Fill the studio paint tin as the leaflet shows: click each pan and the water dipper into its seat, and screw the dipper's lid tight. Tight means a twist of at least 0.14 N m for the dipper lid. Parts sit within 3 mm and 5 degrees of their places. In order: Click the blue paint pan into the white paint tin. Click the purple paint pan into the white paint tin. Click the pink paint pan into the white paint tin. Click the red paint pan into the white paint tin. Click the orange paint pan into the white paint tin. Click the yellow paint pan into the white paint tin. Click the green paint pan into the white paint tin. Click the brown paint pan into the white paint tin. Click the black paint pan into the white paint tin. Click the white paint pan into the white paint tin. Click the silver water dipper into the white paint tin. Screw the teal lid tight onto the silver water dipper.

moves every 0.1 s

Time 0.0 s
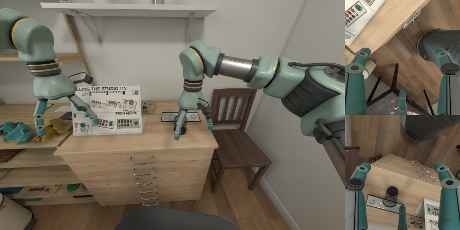C533 R516573345500600500401500514142t500418647i571541647m429541647e576525309 L415559336500600500599500487142t500582647i571459647m429459647e393489270 E507533

R501499499 L501498499
R501497499 L501497498
R501493499e499495501 L501493498e501495504
R501486498e499489501 L501487498e501488503
R501479498e499481501 L501479499e501480504
R501473498e499475501 L501472499e502475504
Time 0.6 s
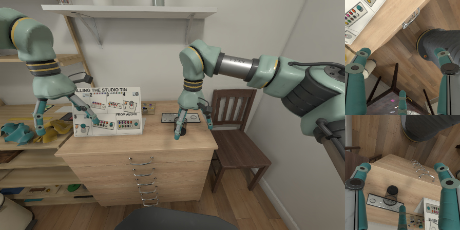C533 R516573345500600500401500513142t500418647i571541647m429541647e576524309 L415559336500600500599500487142t500582647i571459647m429459647e393489269 E507533

R501467499e498471500 L501466499e503472503
R501466499e497470500 L501466499e503471503
R501468499e498471500 L501468499e502472503
R501471498e499473501 L501471498e501473503
R501472498e499473501 L501471498e501473503
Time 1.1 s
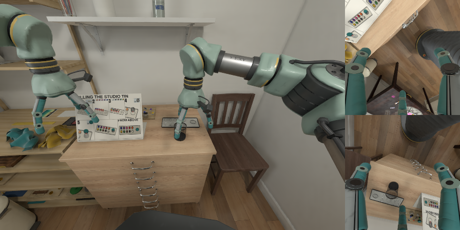C533 R516571345500600500401500513142t500418647i571541647m429541647e576523309 L415557336500600500599500487142t500582647i571459647m429459647e394489269 E507533

R501471498e499474501 L501471498e501473503
R501471499e498473501 L501470499e501473504
R501470499e498473501 L501470499e501473504
R501471499e498473501 L501470499e501473504
R501471498e499473501 L501471499e501473504
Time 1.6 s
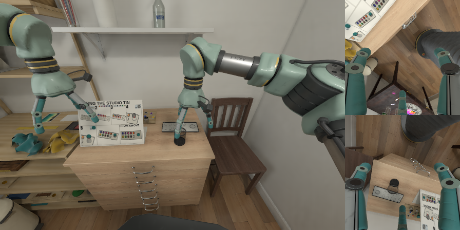C533 R516571345500600500401500514142t500418647i571541647m429541647e576523309 L415557336500600500599500487142t500582647i571459647m429459647e394489269 E507533

R501472498e499474501 L501472498e501473504
R501472498e499473501 L501471498e501473504
R501472499e499474501 L501472498e501473504
R501472499e499474501 L501471499e501473504
R501472499e498474501 L501471499e501473504
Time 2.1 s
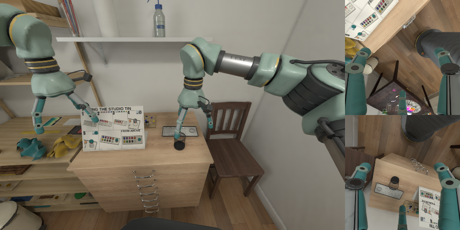C533 R516571345500600500401500514142t500418647i571541647m429541647e576523309 L415557336500600500599500487142t500582647i571459647m429459647e394489269 E507533

R501474498e499475501 L501474498e500474504
R501478498e500478502 L501478498e499475505
R501485498e500485502 L501485498e499483505
hold
hold
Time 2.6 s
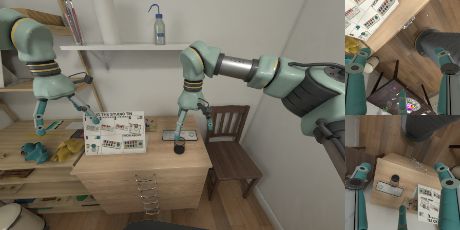C533 R516573345500600500401500514142t500418647i571541647m429541647e576525309 L415559336500600500599500487142t500582647i571459647m429459647e393489269 E507533

hold
hold
hold
hold
hold
B503503506
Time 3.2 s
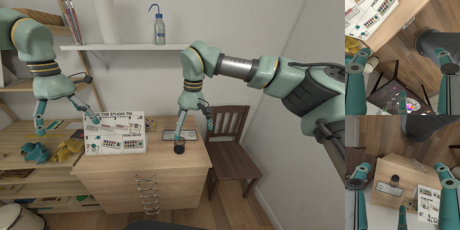C533 R516573345500600500401500514142t500418647i571541647m429541647e576525309 L415559336500600500599500487142t500582647i571459647m429459647e393489269 E507533

B508510518
L500499500 B514518532
B519526546
B524534558
B529540568
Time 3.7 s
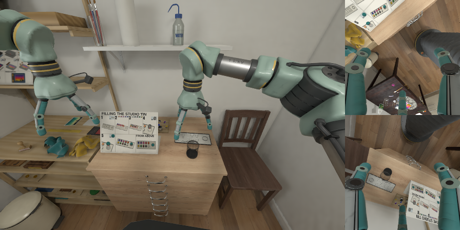C533 R515573346500600500401500513142t500418647i571541647m429541647e573525310 L414559337500600500599500487142t500582647i571459647m429459647e391490271 E507533

B532544575
B533547580
B533548581
B532547580
B530544576
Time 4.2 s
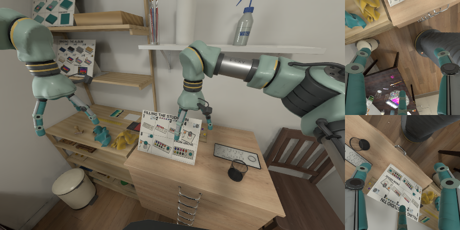C533 R516573345500600500401500513142t500418647i571541647m429541647e576524308 L415559336500600500599500487142t500582647i571459647m429459647e393489268 E507533

B528541570
B525535561
B521528549
B516520536
B510512521
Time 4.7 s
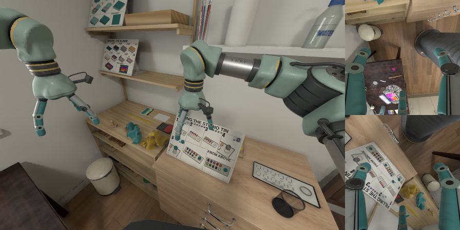C533 R517573344501600500401501514142t500418647i571541647m429541647e579524308 L416559336501600500599499487142t500582647i571459647m429459647e395489268 E507533

B505505510
B506502510
B514503519
B523506532
B532508543
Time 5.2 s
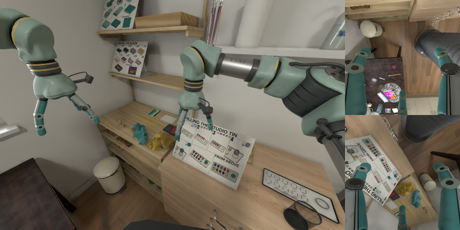C533 R516572346500600501401500513142t500418647i571541647m429541647e574525312 L415558337500600501599500486142t500582647i571459647m429459647e392489273 E507533

B540511554
B546513562
B550515569
B552516573
B554517575
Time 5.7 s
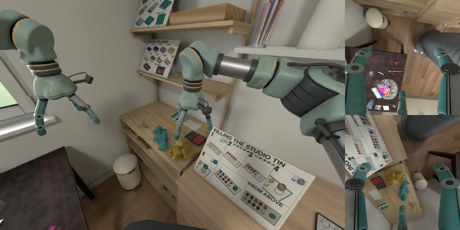C533 R516573345500600500401500514142t500418647i571541647m429541647e575524309 L415559336500600500599500487142t500582647i571459647m429459647e393489269 E507533

B553517574
B552516571
B548514567
B544512560
B537511552
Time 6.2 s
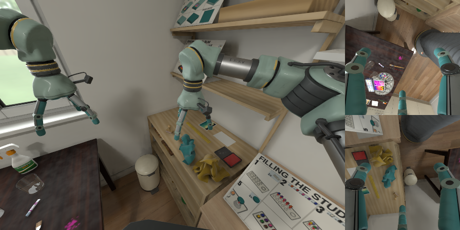C533 R516573345500600499401500513142t500418647i571541647m429541647e576524308 L415559336500600499599500487142t500582647i571459647m429459647e393489268 E507533

B530509541
B521506530
B513503517
hold
hold
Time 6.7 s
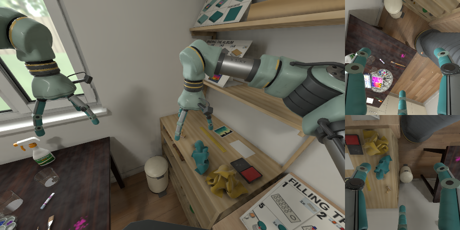C533 R517573344500600500401500514142t500418647i571541647m429541647e577524308 L415559335500600500599500487142t500582647i571459647m429459647e394489267 E507533

hold
hold
hold
hold
hold
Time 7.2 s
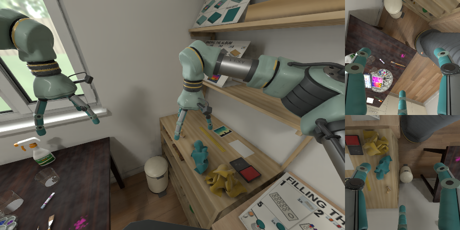C533 R516573345500600500401500514142t500418647i571541647m429541647e576524309 L415559337500600500599500487142t500582647i571459647m429459647e393489270 E507533

hold
hold
L502498497 E499500
R501499498 E487501
E464504
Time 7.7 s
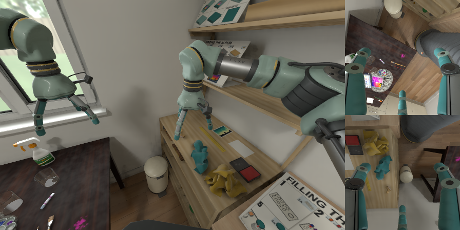C533 R515573345500600500401500513142t500418647i571541647m429541647e575524310 L414559336500600500599500487142t500582647i571459647m429459647e393489269 E507533

E432508
E399512
E370515
E348517
E336518
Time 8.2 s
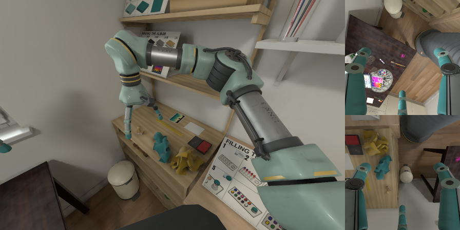C536 R459572340500600500407500464142t500418647i571541647m429541647e529523337 L375558283500600500593500536142t500582647i571459647m429459647e388488214 E479536

E334518
E343517
E361515
E389512
E423509
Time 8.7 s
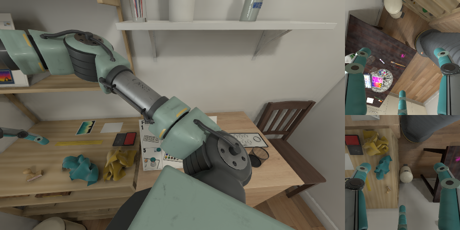C541 R398571287500600500453500411142t500418647i571541647m429541647e452522331 L371557189500600500547500589142t500582647i571459647m429459647e427487146 E437541

hold
hold
hold
hold
hold
hold
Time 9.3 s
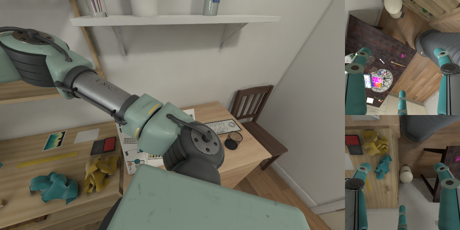C542 R389570266500600500472500404142t500418647i571541647m429541647e433522320 L383556164500600500527500596142t500582647i571459647m429459647e446487133 E426542

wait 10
R506500507t500507500i494496500m506496500
R511502515t500512500i490494500m510494500
R519505529t500511500i490495500m510495500
R527508541500499500500t500509499i491495499m509495499
R534510552t500506500i491495500m509495500
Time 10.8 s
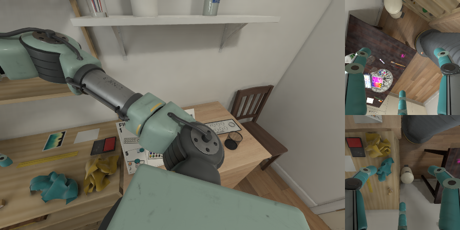C542 R393572273500600500473500404120t500432647i559534647m441534647e436523328 L383556164500600500527500596142t500582647i571459647m429459647e446487134 E426542

R538511557t500505500i491494500m509494500
R540512559500499500500t500505500i490494500m510494500
R540512559t500507500i490494500m510494500
R539512559500499499500t500508500i490495500m510495500
R539512559500499499500t500508500i490494498m510494498
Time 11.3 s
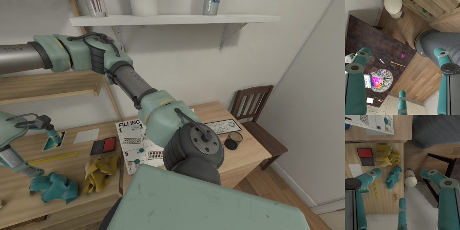C542 R408577296499600500474500403090t500442647i544525647m456525647e452528350 L383556164500600500528500596142t500582647i571459647m429459647e446487133 E426542

R539512559t500508500i490494494m510494494
R539512559500499500500t500508500i490494490m510494490
R539512559t500508500i489494488m511494488
R539512559501499500500t500512494i490495492m510494492
R540513558501499499500t500512490i491495496m509495496
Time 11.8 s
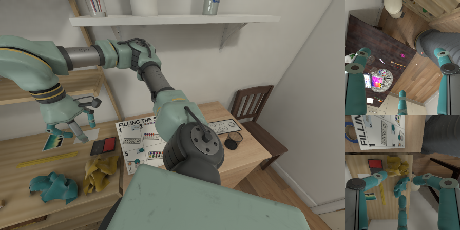C542 R424582320499600500475499403054t500456645i527515634m473515634e475534367 L383556164500600500527500596142t500582647i571459647m429459647e446487133 E426542

R539513558t500511488i498499499m502499499
R539512558500499499500t500511491i497498499m503498499
R539512558500499500500t500509496
R539512558t500507499
R539512558501499500500t500496503i497498499m503498499
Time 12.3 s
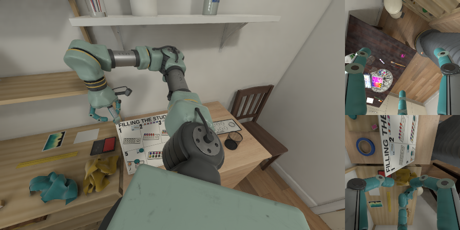C542 R439588344500600499477499403035t500473633i522513632m478512632e501541375 L382556164500600500527500596142t500582647i571459647m429459647e445487133 E426542

R539512558t500502499i488493493m512493493
R538512558501499500500t500501498i500500501m500500501
R538512557t500505498i503502502m497502502
R538512558501499500500
R539512557
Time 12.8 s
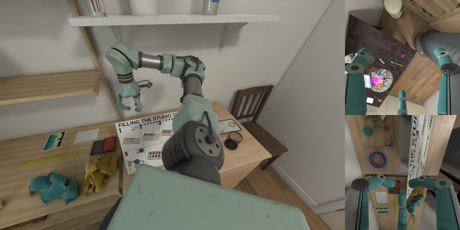C542 R455593368499600500478499402031t500475632i520512632m480511632e523551376 L382556164500600500527500596142t500582647i571459647m429459647e445487133 E426542

R539513557500498499500
R538517555
R536522553501498500500
R533531549501498500500e521516493
R531538546501497500500e517515494
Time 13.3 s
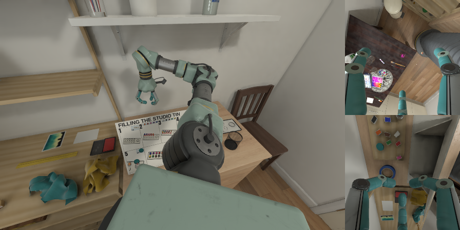C542 R470602391500600499480499402032t500476632i521512632m479512632e536558373 L382556164500600500527500596142t500582647i571459647m429459647e445487133 E426542

R529544543501497500500e514514495
R528547542501497500500e510511496
R528548541501497500500
R527547539501497500500
R524541534501497500500
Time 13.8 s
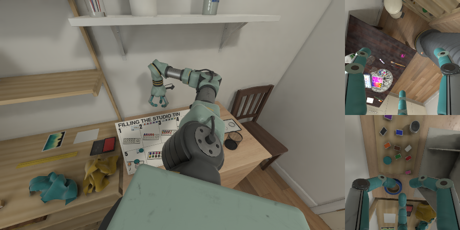C542 R481621408500600499485499401032t500476632i521512632m479512632e540563371 L382556164500600500528500596142t500582647i571459647m429459647e445487133 E426542

R520534527
R513522518
R507512509
hold
hold
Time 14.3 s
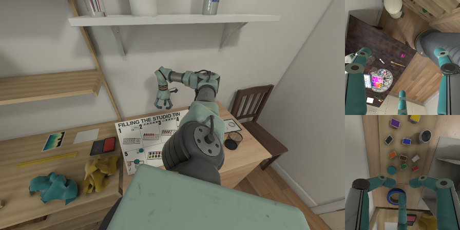C542 R486631416500600499486500401032t500476632i521512632m479512632e540563371 L382556164500600500528500596142t500582647i571459647m429459647e445487133 E426542

hold
hold
R501498499
R501497499
R502496498
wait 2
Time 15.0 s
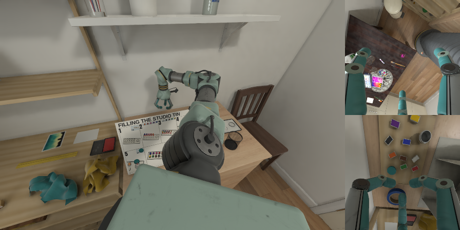C542 R486631416500600500486500401032t500476632i521512632m479512632e540563371 L382556164500600500528500596142t500582647i571459647m429459647e445487133 E426542

hold
hold
R505504500500497500500
R510511501500494500500
R521524503500490500500
R530534505500486501500
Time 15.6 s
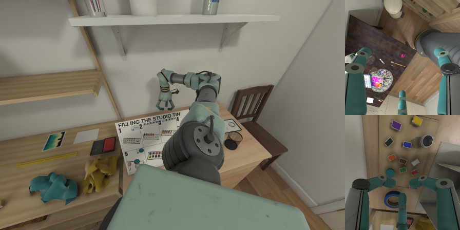C542 R490636417500600500493500400032t500476632i521512632m479512632e541564371 L382556164500600500527500596142t500582647i571459647m429459647e445487133 E426542

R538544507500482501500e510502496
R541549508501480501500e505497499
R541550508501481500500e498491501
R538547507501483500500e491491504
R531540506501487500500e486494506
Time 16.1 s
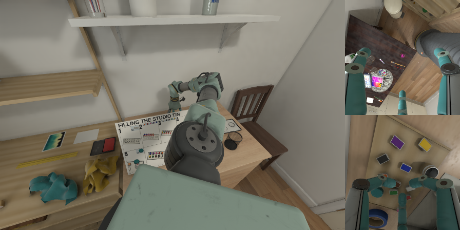C542 R505656420500600499519499402032t500476632i521512632m479512632e542563370 L382556164500600500527500596142t500582647i571459647m429459647e444487133 E426542

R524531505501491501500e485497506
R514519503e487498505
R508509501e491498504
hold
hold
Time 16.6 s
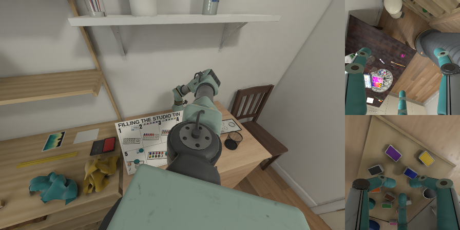C542 R511663421499600500525500403032t500476632i521512632m479512632e538562372 L382556164500600500528500596142t500582647i571459647m429459647e444487133 E426542

hold
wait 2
R502494499
R505489499500501499500
R512487499499503499500
R518489500498505498500e506495498 L501499498
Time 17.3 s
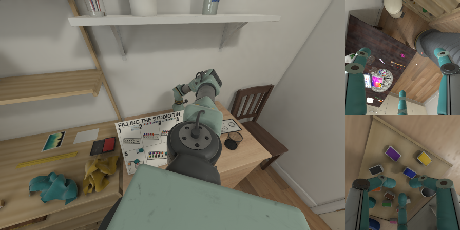C542 R512661421500600500524500403032t500476632i521512632m479512632e540561371 L382556164500600500527500596142t500582647i571459647m429459647e445487133 E426542

R519498500498505498500e497495501
R516507500498504498500e488497504
R510510499499503499500e488499504
R505508500e489501503
hold
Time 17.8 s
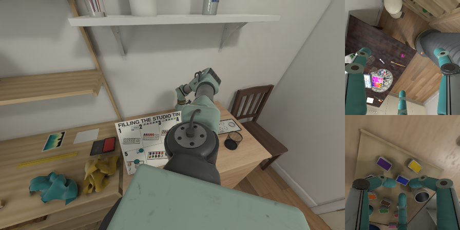C542 R517663422502600497518497402032t500476632i521512632m479512632e538560372 L382556164500600500528500596142t500582647i571459647m429459647e444487133 E426542

hold
hold
hold
hold
hold
R500503498500499501500
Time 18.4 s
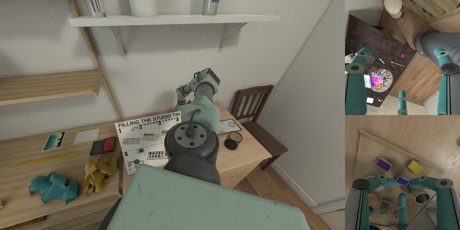C542 R517664422502600498518497402032t500476632i521512632m479512632e537561372 L382556164500600500527500596142t500582647i571459647m429459647e444487133 E426542

R501509498
R501513498
R501513499
R501508499
hold
